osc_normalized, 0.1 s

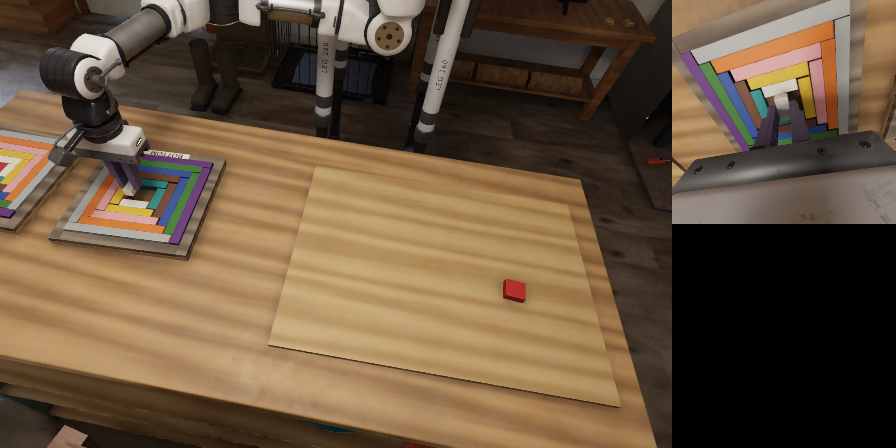R 667 -432 68, 0 1 -100, 2 -100 -1, 16. Base. Camera 1125 13 641, -61 -6 -79, -17 98 6

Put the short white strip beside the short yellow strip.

[-0.012, -0.027, -0.028, 0.000, 0.000, 0.000, 0.84, 0.000, 0.000, 0.000]
